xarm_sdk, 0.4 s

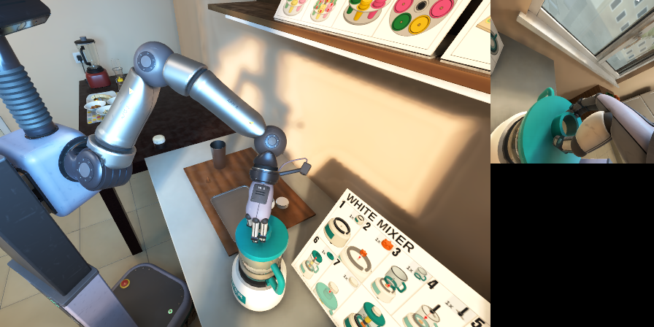R 132 -558 261, 0 0 -100, -99 -16 0, 35, tips 13 13 104, 20 61 105, 6 61 105, -8 36 47. Base. Camera -191 -677 726, 70 35 -62, 44 -90 -1
arm.set_servo_cartesian([131.6, -557.8, 260.8, 179.9, -0.2, -80.8])
arm.set_gripper_position(367)
arm.move_thumb(13.0, 13.3, 104.2)
arm.move_index(19.9, 60.5, 105.1)
arm.move_middle(5.6, 60.9, 105.0)
arm.move_ring(-8.5, 35.8, 46.9)
base.move(0.0, 0.0, 0.0)

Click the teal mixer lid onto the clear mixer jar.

arm.set_servo_cartesian([131.0, -558.1, 257.9, 179.8, -0.2, -80.8])
arm.set_gripper_position(212)
arm.move_thumb(13.9, 36.7, 98.5)
arm.move_index(19.0, 48.5, 103.0)
arm.move_middle(5.4, 49.7, 101.0)
arm.move_ring(-8.5, 35.8, 46.8)
